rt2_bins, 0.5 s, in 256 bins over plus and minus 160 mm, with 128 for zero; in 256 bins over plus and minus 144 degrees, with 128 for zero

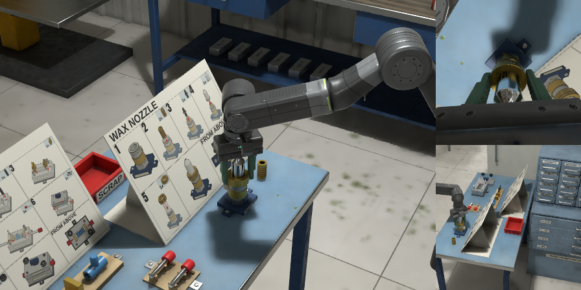R 607 346 87, 0 0 -100, 54 84 0, 56. Base. Camera -177 1330 1083, 53 -62 -58, -76 -65 -1

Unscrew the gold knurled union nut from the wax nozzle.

0 128 128 128 128 128 181 149 128 128 128
